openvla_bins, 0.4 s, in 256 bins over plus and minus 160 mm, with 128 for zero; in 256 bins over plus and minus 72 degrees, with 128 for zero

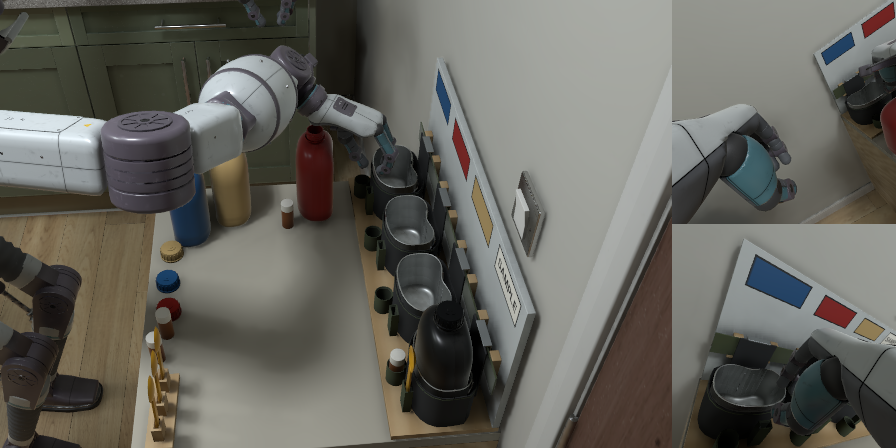R 73 -125 1479, 28 68 67, 89 9 -45, 23, tips 22 36 153, 30 80 155, 5 80 155. L -140 -444 1606, 14 69 71, -99 14 5, 23, tips 21 -36 153, 29 -80 155, 5 -80 155. Base. Camera 1102, 1 -71 -70

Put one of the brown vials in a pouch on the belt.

80 156 96 153 123 128 50 128 128 128 128 128 128 128 128 128 128 128 128 128 128 128 50 128 128 128 128 128 128 128 128 128 128 128 128
